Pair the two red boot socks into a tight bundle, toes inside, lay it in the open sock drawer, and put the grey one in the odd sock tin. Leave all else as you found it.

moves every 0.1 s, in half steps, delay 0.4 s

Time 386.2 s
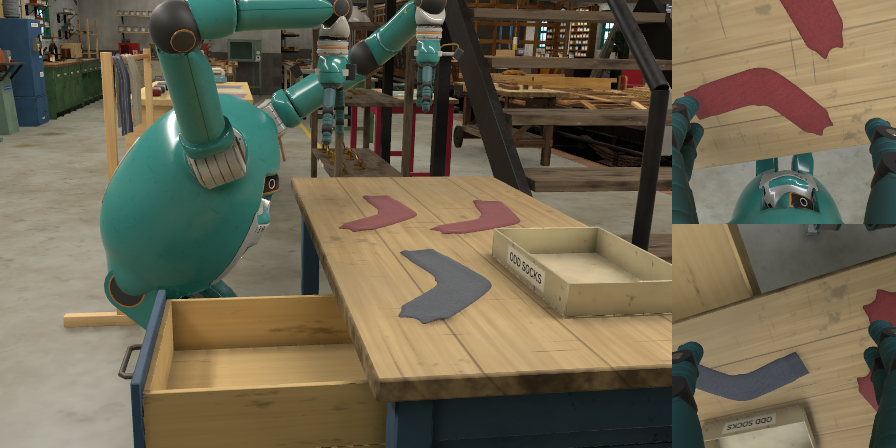C514 R501540587500600500509500600126t500425646i512574647m488574647e433494557 L558532664499600500491500400126t500575645i512426647m488426647e523507721

hold
hold
hold
hold
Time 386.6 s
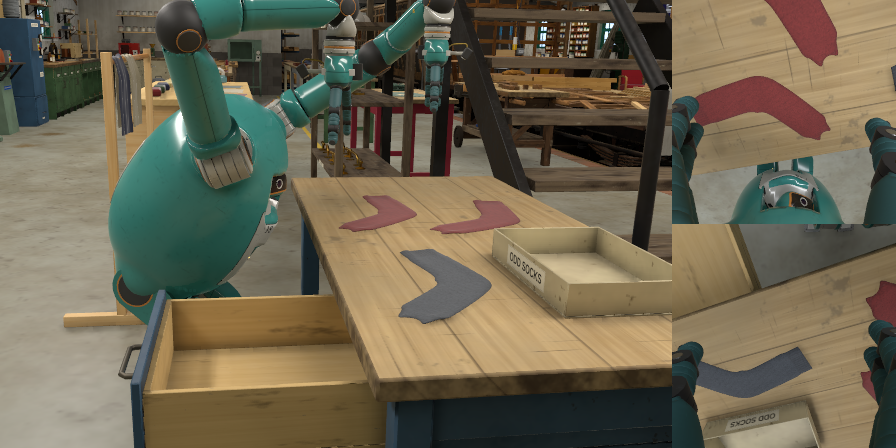C514 R502540586500600499510501599126t500425646i512574647m488574647e435493557 L559532663500600500489500401126t500575645i512426647m488426647e527507720

hold
R513534472500500494500t500501500i500499500m500499500e509540449 L515516513t500498500i500502500m500502500e500498515
R523566444498500485500t500510500i500490500m500490500e520588400 L529530528500498500500t500490500i500510500m500510500e503502526
R529580433499500483500t500512500i500488500m500488500e515600402 L537534530t500488500i500512500m500512500
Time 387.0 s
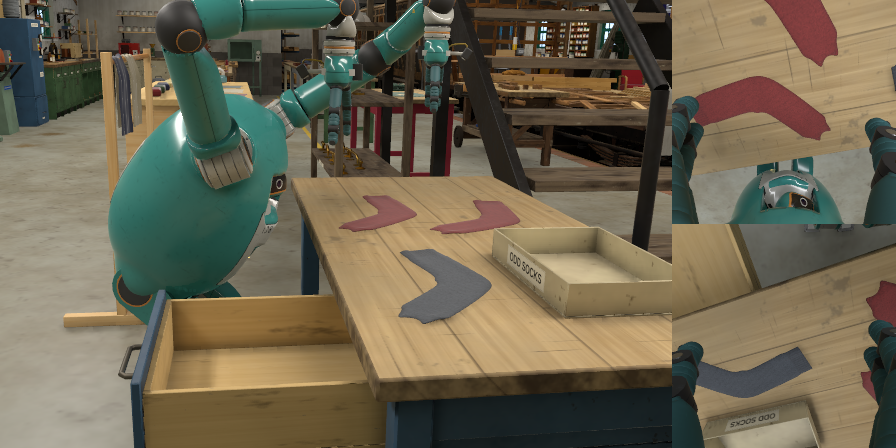C514 R503540586500600499510501599126t500425646i512574647m488574647e435493557 L560532663500600500490500401126t500575645i512426647m488426647e527507720

R529580438499500483500t500511499i500489499m500489499e496576438 L537534530500498500500t500489500i500511500m500511500
R528576444497500482500t500508499i500490499m500490499 L534534533t500492500i500511500m500511500
R528572448496498484500t500506500i500489500m500489500 L534534533500498500500t500494500i500511500m500511500
R533564466498496487500t500506500i500488500m500488500 L534534531500496500500t500495500i500511500m500511500
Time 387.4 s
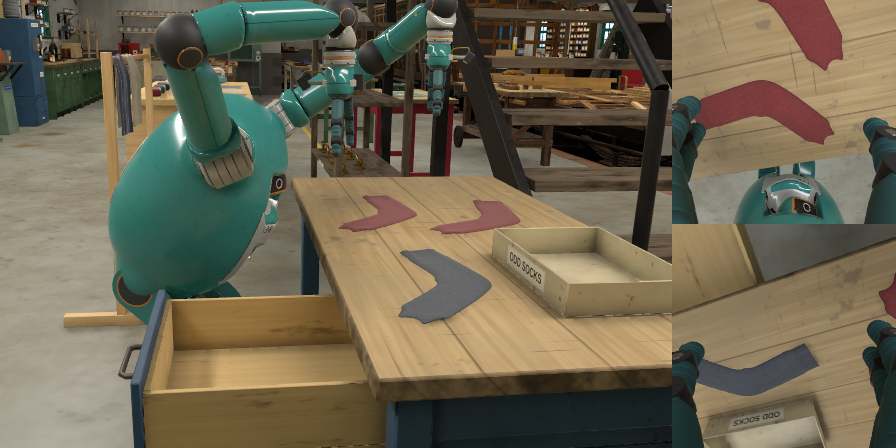C514 R504545582504600499511500599126t500426646i512573647m488573647e437503547 L562534665500600500490500401126t500574646i512428647m488428647e527507723

R539552489499494491500t500506500i500488500m500488500 L533534529t500494500i500511500m500511500
R538532514499492498500t500507500i500488500m500488500 L530530526t500493500i500511500m500511500
R538516533498490499500t500508500i500488500m500488500 L527524523t500492500i500511500m500511500
R536512540498488501500t500509500i500488500m500488500 L523522520500498500500t500492500i500511500m500511500
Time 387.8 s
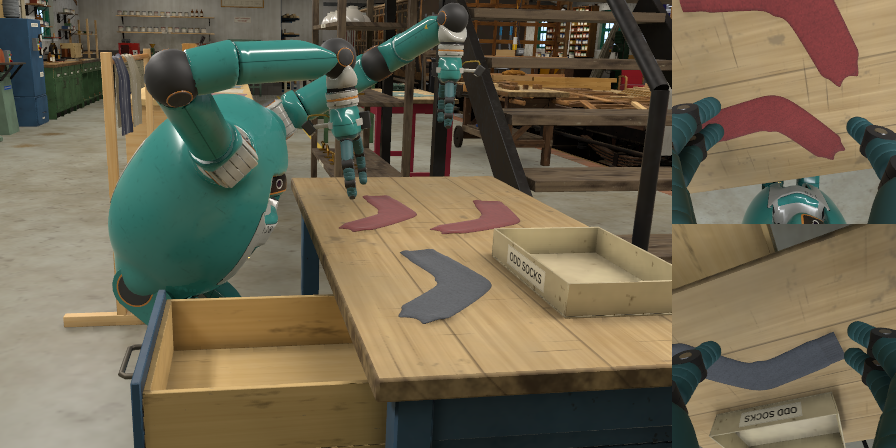C514 R512564567518598498510500599097t500441645i512556646m488556646e434514538 L571543673500600501492500400097t500559646i512445647m488445647e530512728

R532508539499490502500t500509500i500488500m500488500e617630458 L520520517t500491500i500512500m500512500
R531504537499492502500t500509500i500488500m500488500e615622479 L516518515t500491500i500512500m500512500
R530502538498492501500t500509500i500495500m500495500 L514514515t500491500i500505500m500505500
R528504540499492504500t500511500i500495500m500495500 L514514515499498498500t500489500i500506500m500506500
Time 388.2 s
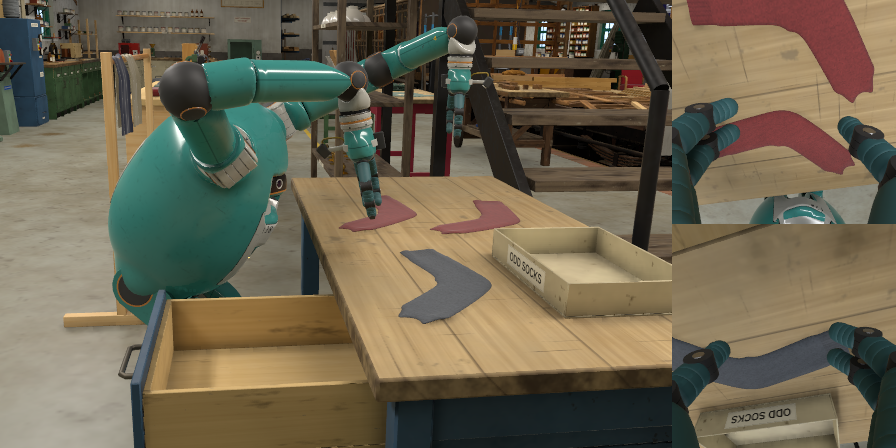C514 R520571568521598499505500600078t500448646i512543647m488543647e444520533 L577549678499600500493500400079t500553646i512456647m488456647e531516731

R533504550499488504500t500512500e581526523 L520518517t500488500e501504509
R548504567498484506500t500502500e593508537 L527526523500498500500t500498499i500503499m500503499e504512507
R558506583498482506500t500509498i500491498m500491498e602494550 L533532529t500491498i500509498m500509498
R563508588498480506500t500502500i500499500m500499500e596484556 L536536532500498500500t500497499i500502499m500502499
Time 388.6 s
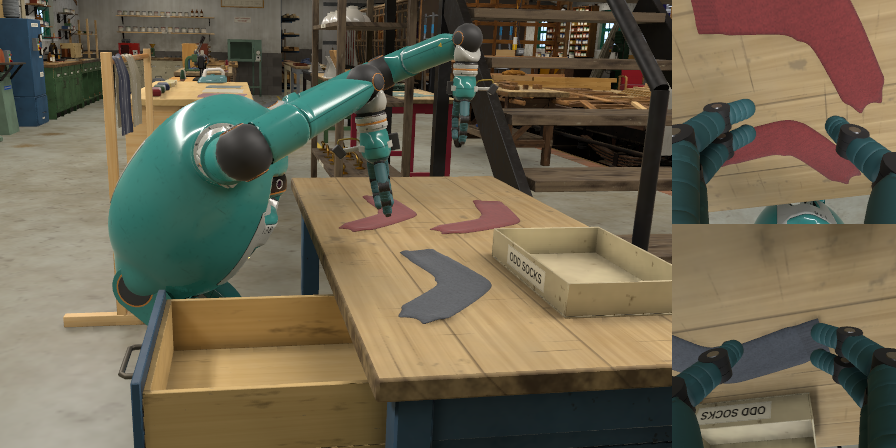C514 R527573576520598500498501600053t500458646i512529647m488529647e467544528 L581553682499600501494501400056t500542646i512469647m488469647e532518733

R562506586498480506500t500510498i500495499m500495499e584474561 L534534531t500489498i500506499m500506499e505510504
R560506585500480506500t500501501i500504501m500504501e574470565 L534534531500498500500t500499501i500497501m500497501e505518504
R560506585500480506500e569470569 L534532531t500500501e507526504
R562508586498480506500e566478577 L534536531501498498500i500496501m500496501
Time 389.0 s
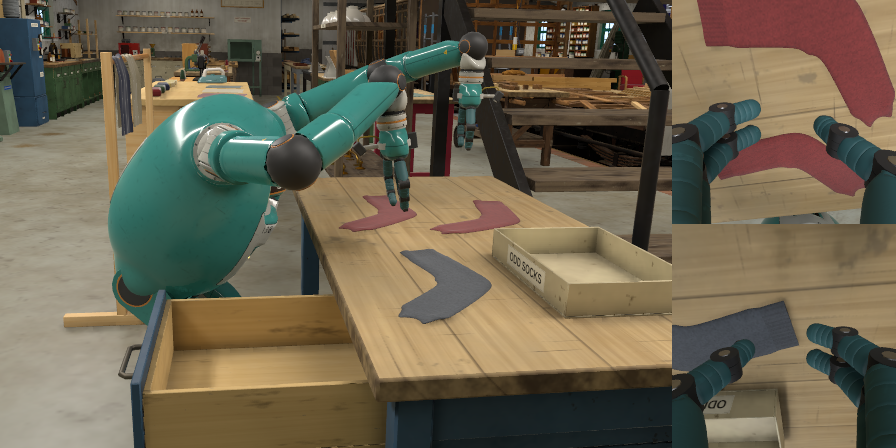C514 R538574591515599500486502599038t500469645i512524646m488524646e488547537 L586559687500600500495500400040t500532645i512475646m488475646e533521735

R562510584498480506500e563488582 L534536531501496498500
R559514581499482504500e560504585 L534538531
R558520578499482504500e551510585 L535540529
R556522578501482504500 L537540530501498498500
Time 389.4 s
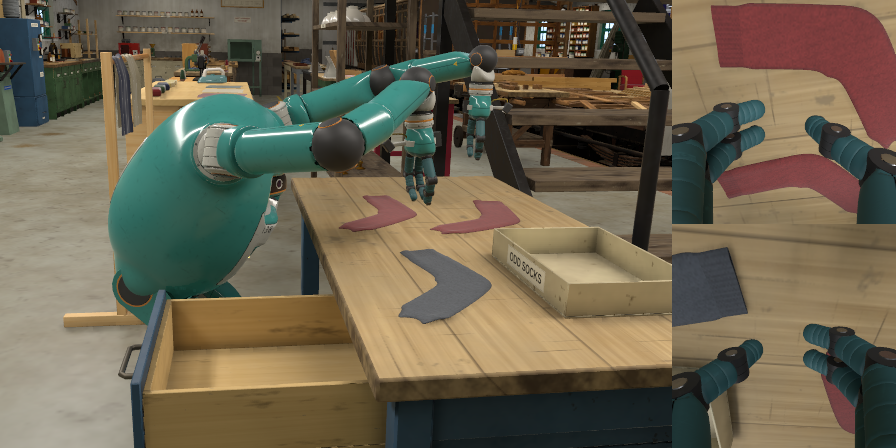C514 R550575608510599501473502596031t500474645i512523646m488523646e505541552 L593565693499600500497500400031t500525645i512477646m488477646e535525735

R553522573501484504500 L535540529
R546522562499486504500 L530536526500498500500
R535518548499488502500 L523528520
R524512532500492500500 L514518515
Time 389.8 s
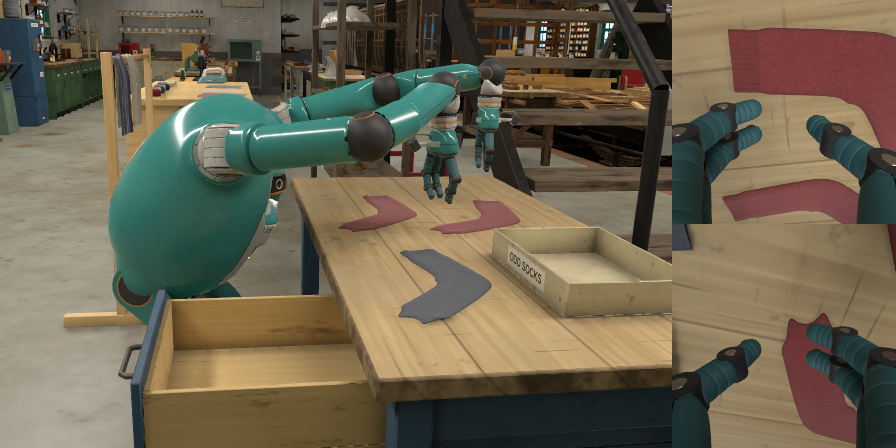C514 R563578626505600500459502591035t500473646i512526647m488526647e519541571 L601574700499600500498500400035t500527646i512474647m488474647e537530734

R513508519500496500500 L508510509
hold
L502502501
hold
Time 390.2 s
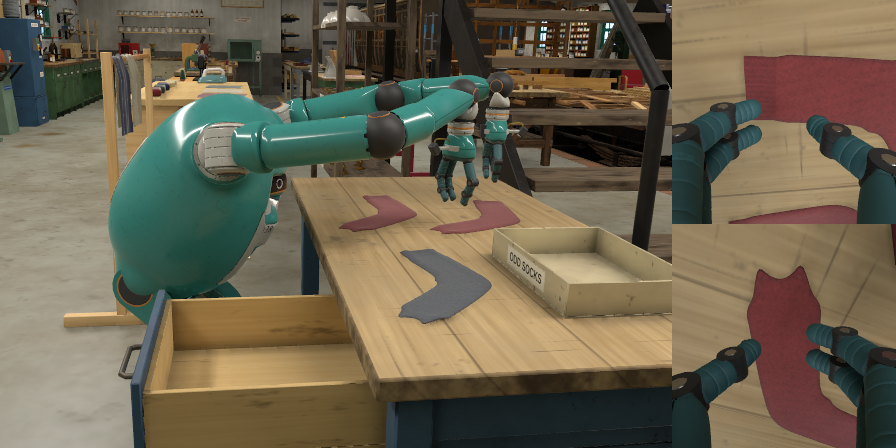C514 R574583641500600500448500586035t500473646i512526647m488526647e525542588 L608582706499600500500500400035t500527646i512474647m488474647e538535731

hold
R496528493 L498534499
R491556487 L498568501500498500500
R491560487 L499572504
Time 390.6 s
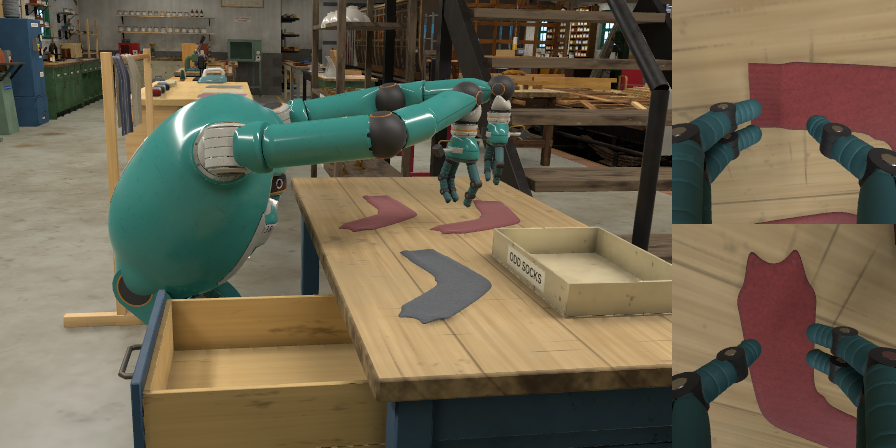C514 R576584645500600500446500584035t500473646i512526647m488526647e526542592 L609584708499600500500500400035t500527646i512474647m488474647e539536730

R494546492 L499554502
R497530495 L499534502
R499520498 L499520502
R500508500500498500500
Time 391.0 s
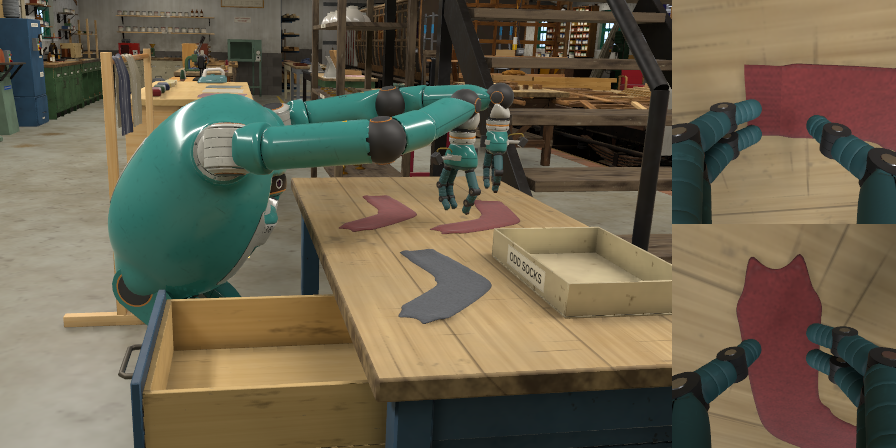C514 R575590643500600500446500584035t500473646i512526647m488526647e526546589 L609591708500600501500501400035t500527646i512474647m488474647e539539733

L500506500
Li500499500
Lm500499500
R500502500
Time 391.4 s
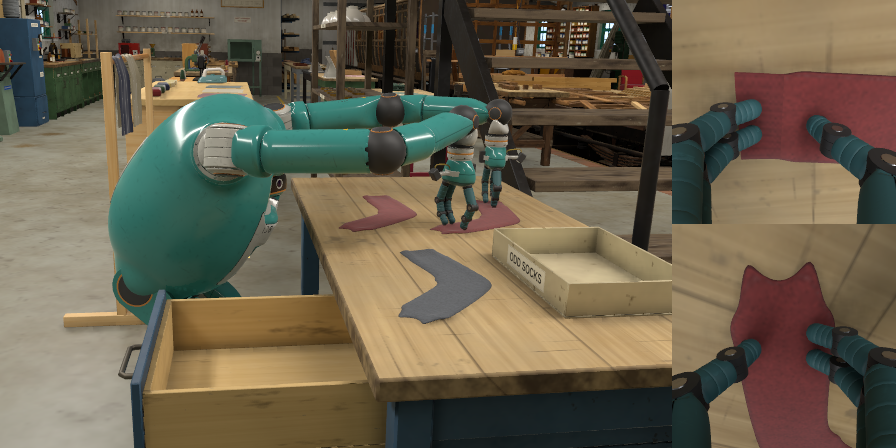C514 R574598642500600500446500584035t500473646i512526647m488526647e525550586 L609600709500600500501500400035t500527646i512475647m488475646e539543735

R500504500
R500506500
Lm500499501
Li500499501
hold
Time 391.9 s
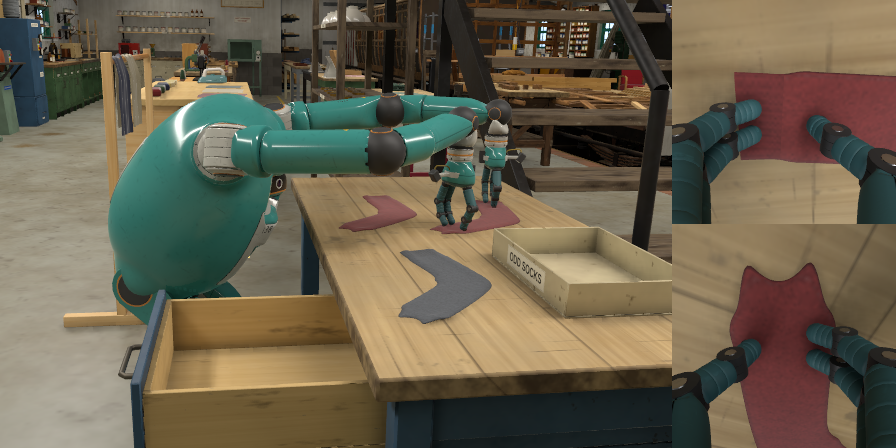C514 R574598642500600500445500584035t500473646i512526647m488526647e526550586 L609600709500600500501500400036t500527646i512474646m488474646e539543735

Ri500501500 Lt500501500
Rt500505500i500496500m500496500 Lt500496500i500503500m500503500
Ri500495500m500495500 Lt500495500i500505500m500505500
Rt500506500m500495500 Li500505500
Rt500506500i500495500m500495500 Lt500495500i500505500m500505500
Rt500506500i500495500m500495500 Lt500495500i500505500m500504500
Rt500506500i500495500m500495500 Lt500495500i500505500m500504500
Rt500505500i500495500m500495500 Lt500495500i500505500m500504500
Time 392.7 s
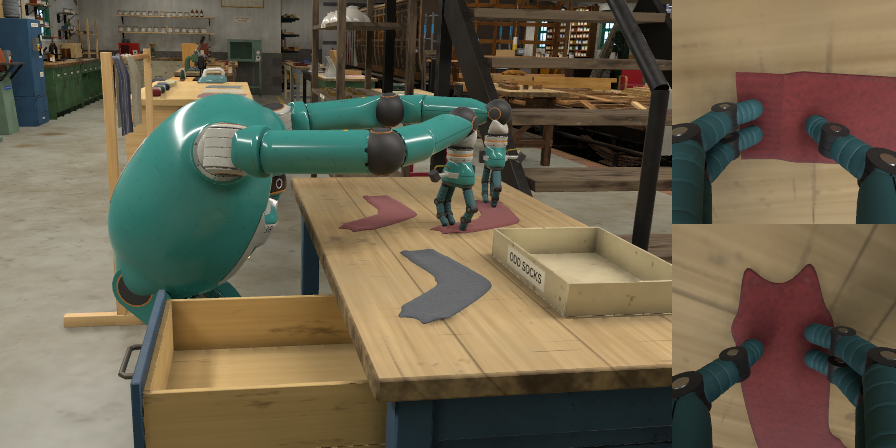C514 R574598642500600500445500584032t500475646i512524647m488524647e525550586 L609600709500600501501501400033t500526646i512475647m488475646e539543735

Rt500505500i500495500m500495500 Lt500495500i500505500m500504500
Rt500505500i500495500m500495500 Lt500495500i500505500m500504500
Rt500505500i500495500m500495500 L501506502t500495500i500505500m500504500
Rt500505500i500495500m500495500 Lt500495500i500505500m500504500
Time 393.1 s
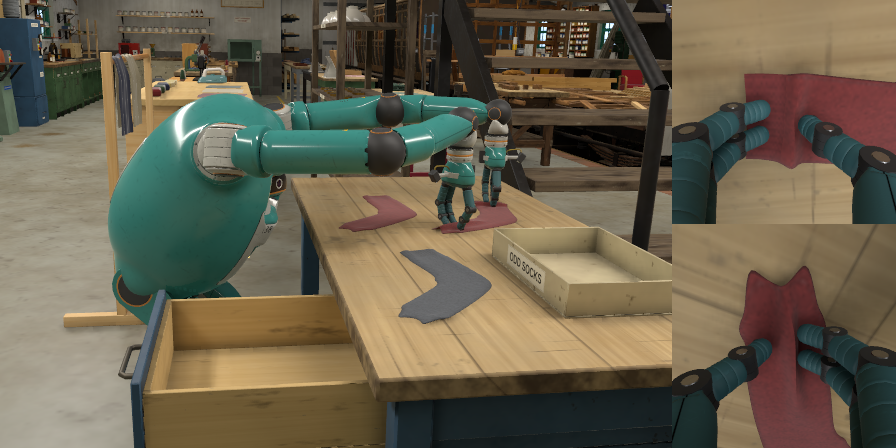C514 R574598642500600500445500584018t500483646i512518647m488518647e525550586 L609600708500600500501500400021t500519646i512482646m488481646e539543735

Rt500505500i500495500m500494500 Lt500495500i500505500m500504500
Rt500505500i500495500m500494500 Lt500495500i500505500m500504500
Rt500505500i500495500m500494500 Lt500495500i500505500m500504500
Rt500506500i500495500m500494500 Lt500494500i500505500m500504500
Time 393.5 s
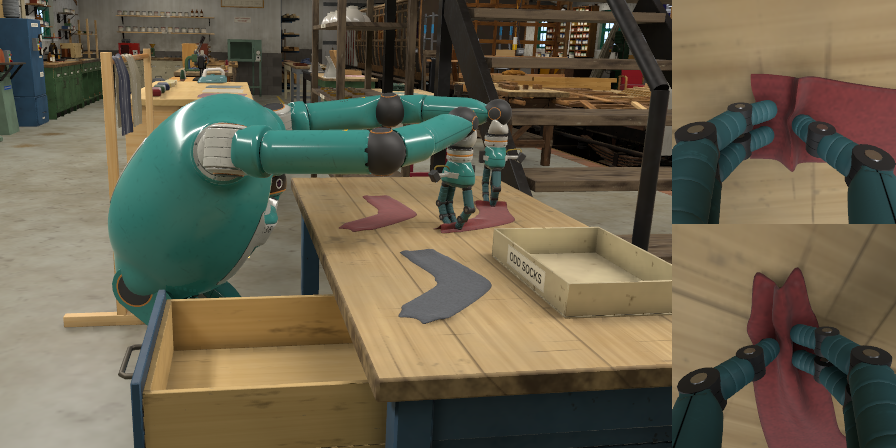C514 R574598642500600500445500584007t500488646i512512647m488513647e525550586 L609600709500600500501500400011t500514646i512487647m488485646e539543735

Rt500502499i500494499m500493499 Lt500494500i500506500m500505501
Ri500493499m500497499 Lt500499499i500506499m500505500
Rt500509496i500493497m500492496 Lt500500499i500507499m500506500
Rt500520491i500487494m500485493 Li500503499m500507499
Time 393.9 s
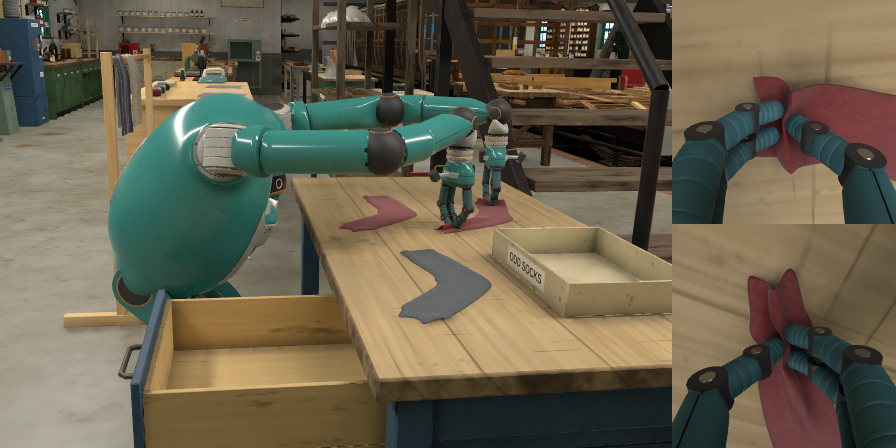C514 R574598642500600500445500584000t500492646i512508647m488509648e525550586 L609600709500600500501500400002t500510646i512492647m488489646e539543735

Rt500528484i500481489m500478489 Lm500507499
Rt500529482i500478488m500477488 Lt500488495i500509496m500508496
Lt500478489i500517492m500514492
Lt500471483i500522487m500519488
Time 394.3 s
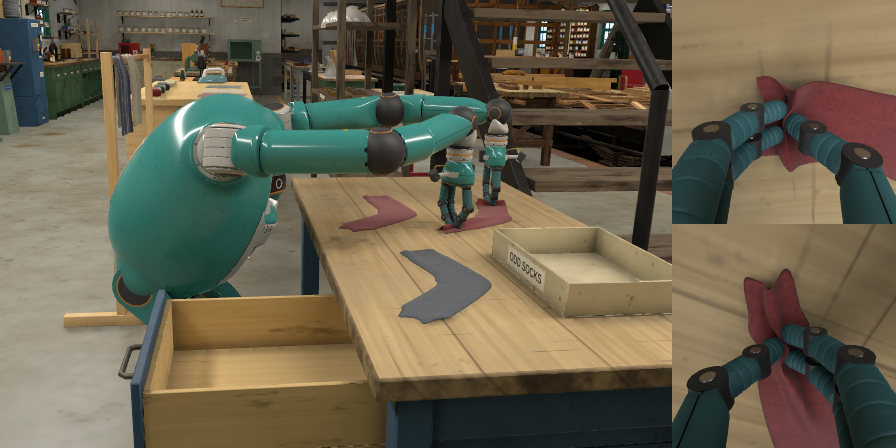C514 R574598642500600500445500584000t500492647i512506648m488507648e525550586 L609599709500600500501500400000t500510647i512495648m488493647e539543735

Rm500478488 Li500521488
R500500500 L499502502t500473484
R492474500 L491474503
R485444502 L484444504
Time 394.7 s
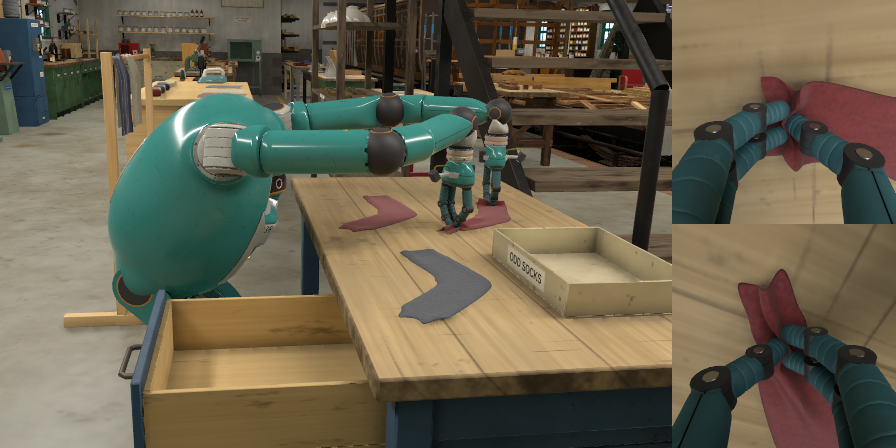C514 R574598642500600500445500584000t500494646i512506647m488506647e525550586 L609600709500600500501500400000t500510646i512496647m488496647e539543735

R480430502 L480430502
R480436502 L480436502
R489454501 L487452502
R494472500 L491470501
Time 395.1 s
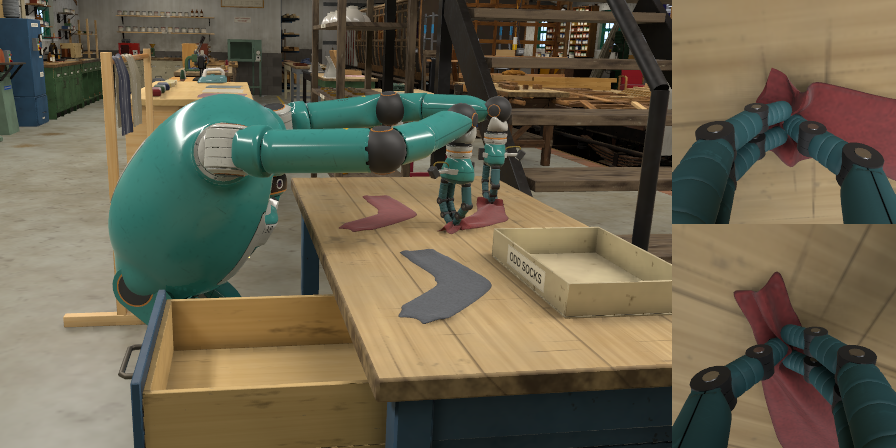C514 R574596642500600500445500584000t500494646i512506647m488506647e525549586 L608598709500600500501500400000t500508645i512498646m488496646e539542736

R496486499 L496486501
hold
hold
hold
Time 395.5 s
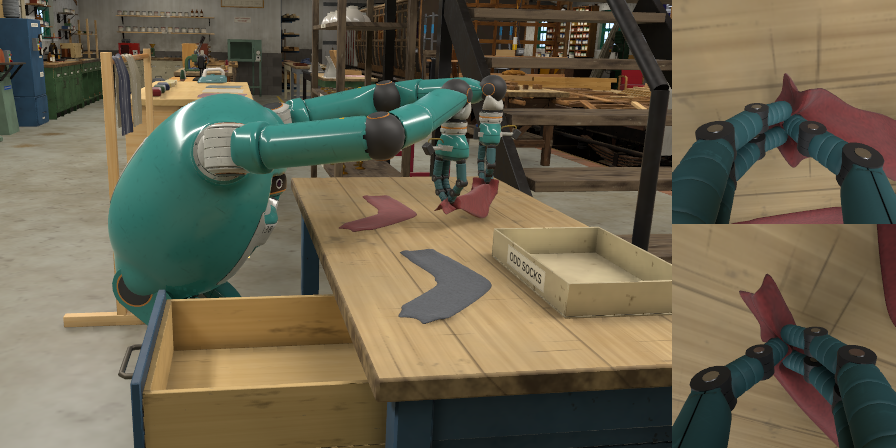C514 R570582643500600500445500584000t500494646i512506647m488506647e525542586 L604583709500600500501500400000t500508645i512498646m488496646e537535740

hold
hold
hold
hold
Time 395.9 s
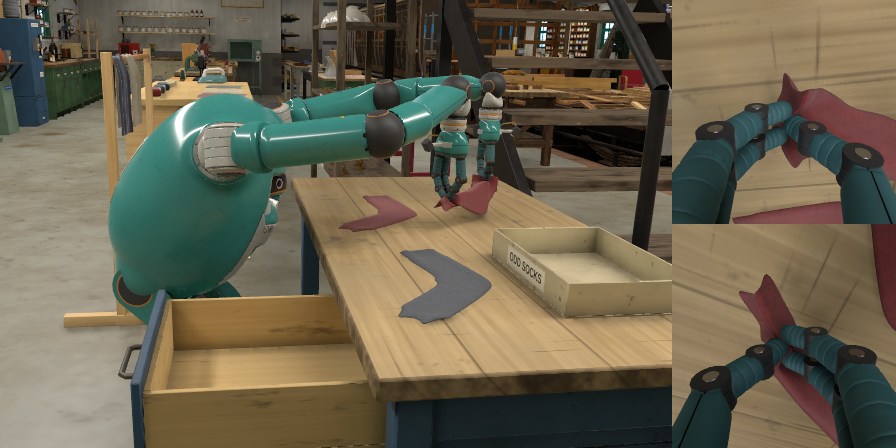C514 R569581642500600500445500584000t500494646i512506647m488506647e524541586 L604582709500600500501500400000t500508645i512498646m488496646e537534740

hold
hold
hold
hold
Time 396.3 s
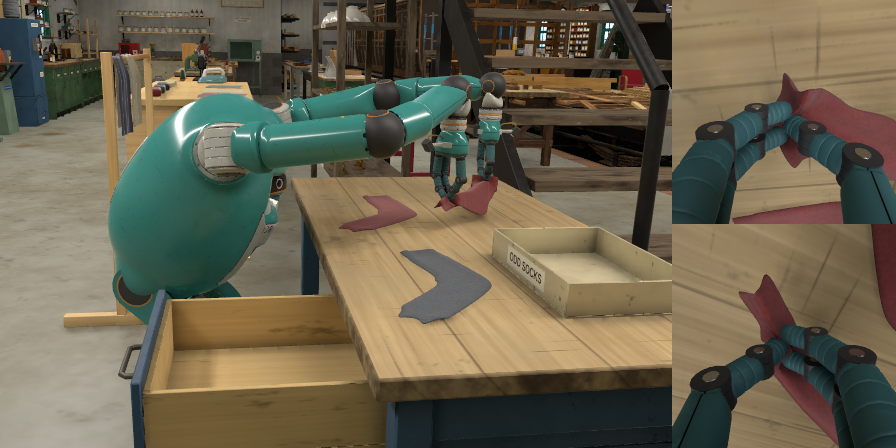C514 R569581642500600500445500584000t500494646i512506647m488506647e524541586 L604582709500600500501500400000t500508645i512498646m488496646e537534740

R482500505500496500500e498492493 L464502508500496500500
R464502510500490500500e495486484 L428504516500490500500
R453502511500488500500e491488481 L409502522500486500500
R451502510500486500500e493494481 L399502523499486502500
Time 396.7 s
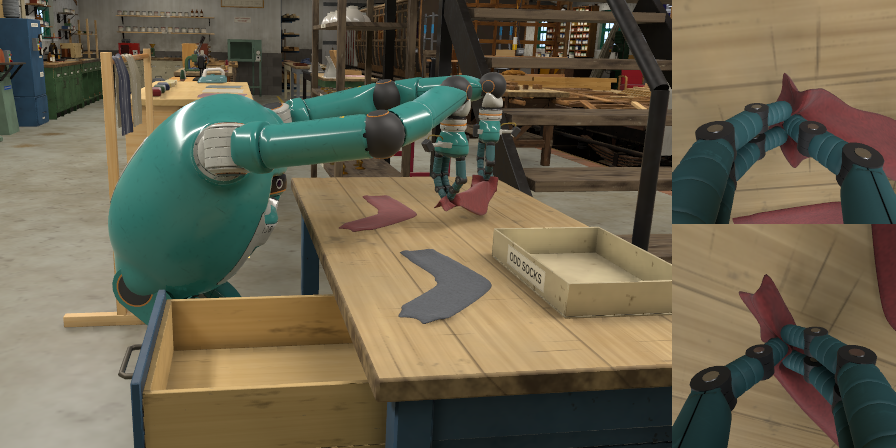C514 R569581642500600500445500584000t500494646i512506647m488506647e524541586 L604582709500600500501500400000t500508645i512498646m488496646e537534740

R448504511500486500500e495500484 L394506524499486502500
R446502513501486502500e494496486 L392504524499484502500
R446502513501484502500e495498488 L392502524499484504500
R448502511500484500500 L394502524499484504500
